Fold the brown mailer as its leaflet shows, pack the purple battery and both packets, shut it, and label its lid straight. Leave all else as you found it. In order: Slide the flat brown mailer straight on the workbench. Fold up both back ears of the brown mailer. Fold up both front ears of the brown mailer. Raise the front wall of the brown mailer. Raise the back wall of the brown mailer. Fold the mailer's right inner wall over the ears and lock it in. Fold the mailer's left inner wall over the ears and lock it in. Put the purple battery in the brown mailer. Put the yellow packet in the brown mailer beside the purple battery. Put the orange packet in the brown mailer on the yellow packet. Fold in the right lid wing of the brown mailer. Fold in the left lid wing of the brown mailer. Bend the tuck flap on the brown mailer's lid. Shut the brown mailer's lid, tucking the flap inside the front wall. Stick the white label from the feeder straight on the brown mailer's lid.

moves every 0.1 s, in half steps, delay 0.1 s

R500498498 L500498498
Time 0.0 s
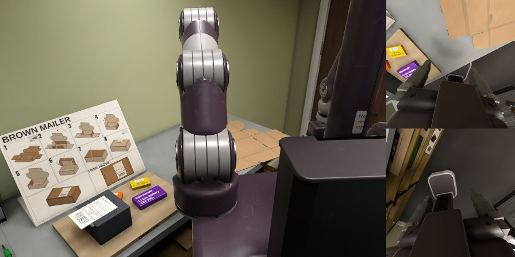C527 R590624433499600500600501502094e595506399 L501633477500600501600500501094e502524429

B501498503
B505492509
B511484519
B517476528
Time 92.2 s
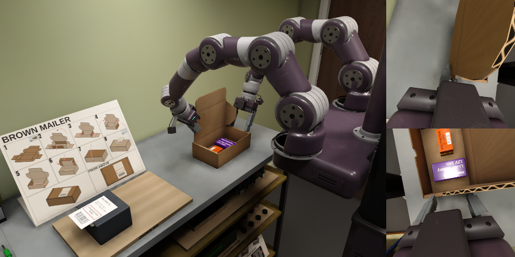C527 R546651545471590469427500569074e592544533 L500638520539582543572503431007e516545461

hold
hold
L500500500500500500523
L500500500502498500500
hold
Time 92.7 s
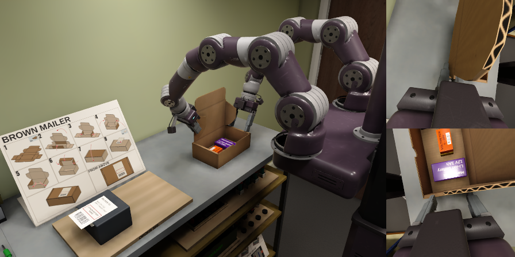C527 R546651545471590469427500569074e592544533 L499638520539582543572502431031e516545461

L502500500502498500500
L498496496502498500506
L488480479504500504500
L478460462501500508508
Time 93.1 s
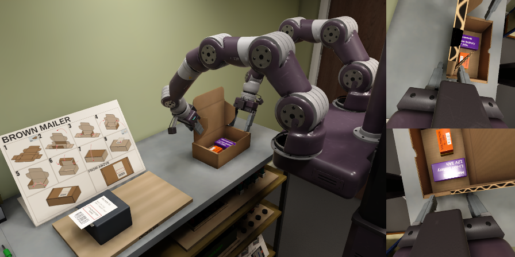C527 R546651545471590469427500569074e592544533 L499637519538581545573504432037e516543460

L472438459488498517500
L471420467475496526500
L473408487470496535500
L478404504467496543500
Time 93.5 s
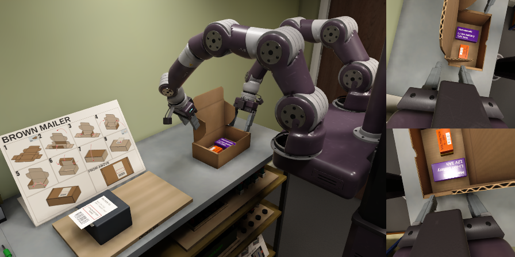C527 R546651545471590469427500569074e592544533 L493623512524590537573508433045e523528455

L484402516465494547500
L493404527469494545500
L513418546478496534500
L532438560490498523500
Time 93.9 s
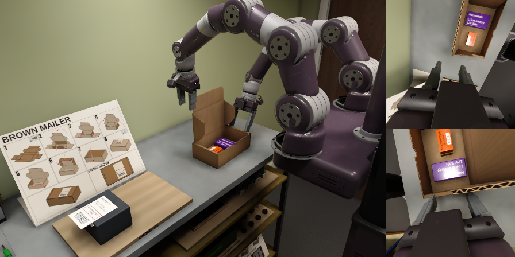C527 R546651545471590469427500569074e592544533 L491603516493598517572516433045e536518459

L548468565
L556492564502500504500
L551502553504500502500
L540502540506500503500
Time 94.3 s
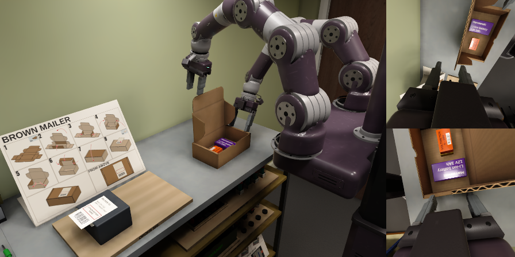C527 R546651545470590468427500569074e592544533 L501597529485598514571520433045e542519465

L522500520
L508500505
hold
hold
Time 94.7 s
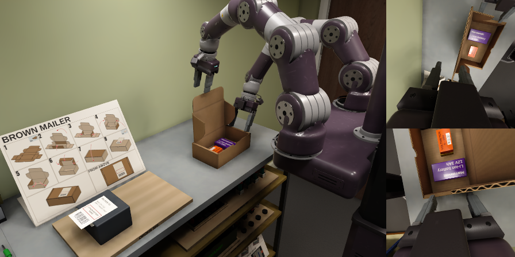C527 R546651545470590468427500569074e592544533 L505598533484597516571523434045e543519466

hold
hold
L498500498
L496502498
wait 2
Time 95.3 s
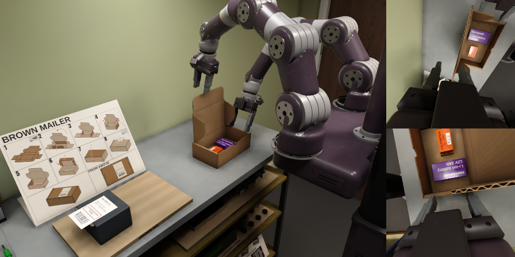C527 R546651545470590468427500569074e592544533 L505598533485597516571522433045e543519466

L502500496
L516508482494498497500
L529518469490496495500
L523522476492498495500
